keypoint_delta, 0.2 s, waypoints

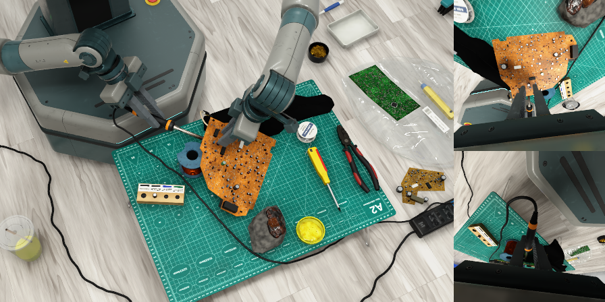R -152 1238 769, 50 84 -21, 38 0 93, 19. L 26 1195 693, -37 92 12, -28 1 -96, 20. Base. Camera 1584, 2 88 48, 100 -2 0

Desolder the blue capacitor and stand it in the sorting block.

R500499499506500518492500483 L501504501499499501500499501 B500500500
